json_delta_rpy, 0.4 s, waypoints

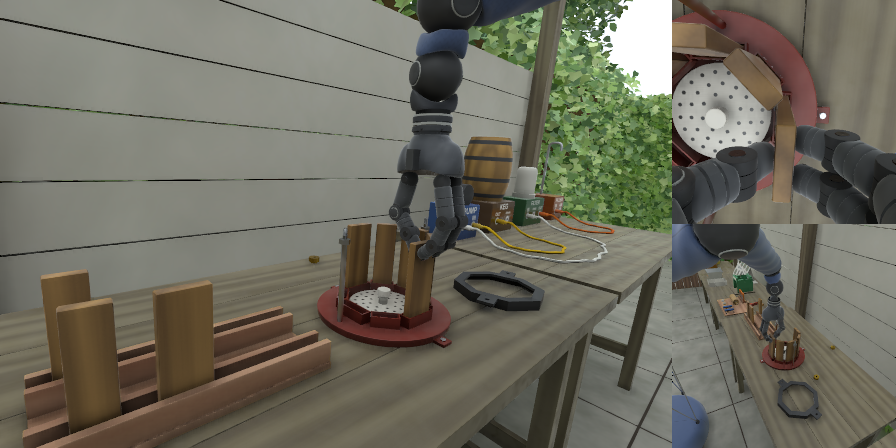R 428 -629 153, -3 1 -100, -83 55 3, 8, tips 0 -16 176, 15 14 178, -15 14 178. Base. Camera 409 -43 297, 27 -94 -20, -96 -29 6

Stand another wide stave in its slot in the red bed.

{"arm": {"position": {"x": 0.7, "y": 0.2, "z": 0.5}, "rotation": {"roll": 0.0, "pitch": -0.1, "yaw": 0.0}, "grip": 0.11, "thumb": {"thumb_x": 0.0, "thumb_y": -4.0, "thumb_z": 0.2}, "index": {"index_x": 0.0, "index_y": 4.6, "index_z": 0.2}, "middle": {"middle_x": 0.0, "middle_y": 4.6, "middle_z": 0.2}}}
